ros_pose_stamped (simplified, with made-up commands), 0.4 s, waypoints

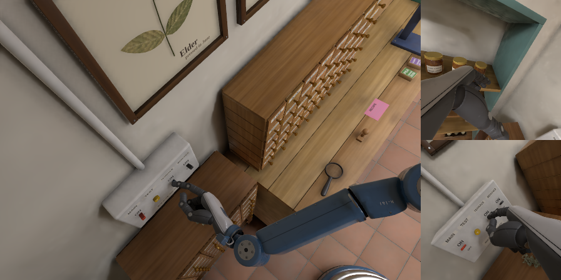R 981 275 422, 69 65 -31, 64 -75 -14, 0, tips 47 111 134, 55 155 172, 8 57 91, -14 53 83, -32 53 77. L 587 448 740, 79 9 -60, 12 -99 0, 136, tips 21 15 175, 30 -148 177, 6 -149 178, -18 -150 173, -40 -147 146. Camera 711 251 1255, 39 -26 -89, -73 -67 -13
right_pose: {position: {x: 0.9814, y: 0.2753, z: 0.4224}, orientation: {x: -0.774, y: -0.241, z: -0.526, w: 0.257}}
right_gripper: {position: 0.0000}
right_thumb: {thumb_x: 0.0465, thumb_y: 0.1109, thumb_z: 0.1343}
right_index: {index_x: 0.0547, index_y: 0.1546, index_z: 0.1717}
right_middle: {middle_x: 0.0076, middle_y: 0.0571, middle_z: 0.0906}
right_ring: {ring_x: -0.0142, ring_y: 0.0532, ring_z: 0.0834}
right_little: {little_x: -0.0316, little_y: 0.0532, little_z: 0.0772}
left_pose: {position: {x: 0.5867, y: 0.4476, z: 0.7405}, orientation: {x: -0.893, y: -0.053, z: -0.446, w: 0.026}}
left_gripper: {position: 0.1363}
left_thumb: {thumb_x: 0.0213, thumb_y: 0.0154, thumb_z: 0.1753}
left_index: {index_x: 0.0299, index_y: -0.1484, index_z: 0.1770}
left_middle: {middle_x: 0.0057, middle_y: -0.1490, middle_z: 0.1779}
left_ring: {ring_x: -0.0178, ring_y: -0.1499, ring_z: 0.1726}
left_little: {little_x: -0.0399, little_y: -0.1470, little_z: 0.1459}

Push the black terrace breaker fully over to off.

right_pose: {position: {x: 0.9854, y: 0.2753, z: 0.3995}, orientation: {x: -0.783, y: -0.229, z: -0.508, w: 0.277}}
right_thumb: {thumb_x: 0.0465, thumb_y: 0.1115, thumb_z: 0.1339}
right_index: {index_x: 0.0320, index_y: 0.1566, index_z: 0.1717}
right_middle: {middle_x: 0.0077, middle_y: 0.0571, middle_z: 0.0905}
right_ring: {ring_x: -0.0144, ring_y: 0.0535, ring_z: 0.0836}
right_little: {little_x: -0.0312, little_y: 0.0529, little_z: 0.0775}
left_pose: {position: {x: 0.5910, y: 0.4479, z: 0.7393}, orientation: {x: -0.893, y: -0.053, z: -0.445, w: 0.026}}
